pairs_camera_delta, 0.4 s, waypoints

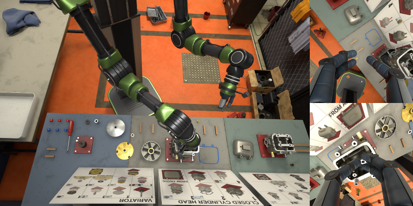R 135 195 824, -4 41 91, -88 -44 16, 0, tips 0 -9 145, 12 9 146, -12 7 146. L 336 16 850, 14 67 73, -67 61 -43, 21, tips 0 20 146, 12 -18 146, -12 -18 146. Base. Camera 1080, 4 -41 -91

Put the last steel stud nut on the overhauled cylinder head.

R: position x=+0 y=-1 z=-2 rotation rx=-0.1 ry=-0.2 rz=-0.2 grip=+24 thumb thumb_x=+0 thumb_y=-12 thumb_z=+0 index index_x=+0 index_y=+11 index_z=+1 middle middle_x=+0 middle_y=+13 middle_z=+1 | L: position x=+0 y=+0 z=+0 rotation rx=+0.4 ry=-0.6 rz=-0.3 grip=-1 thumb thumb_x=+0 thumb_y=-1 thumb_z=-1 middle middle_x=+0 middle_y=+0 middle_z=+1 | base forward=+0 left=+0 turn_left=+0.0
